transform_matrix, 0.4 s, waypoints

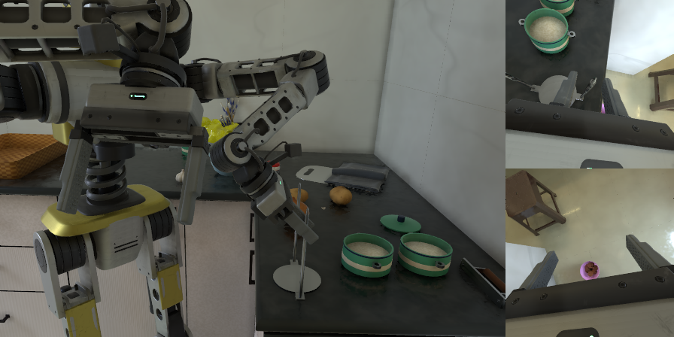R 530 -207 327, 36 -45 -82, -79 -62 0, 110. L 474 171 154, 49 51 -70, 72 -69 0, 40. Base. Camera 857 -356 478, -68 67 -31, 69 72 3
right matrix: 0.502 -0.788 0.356 0.530 -0.646 -0.615 -0.452 -0.207 0.575 -0.003 -0.818 0.327; gripper: 0.110
left matrix: 0.490 0.720 0.491 0.474 0.506 -0.694 0.513 0.171 0.710 -0.003 -0.704 0.154; gripper: 0.040
base: 0.000 0.000 0.000

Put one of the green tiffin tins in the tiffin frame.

left matrix: 0.488 0.720 0.493 0.473 0.507 -0.694 0.512 0.171 0.711 0.000 -0.703 0.172
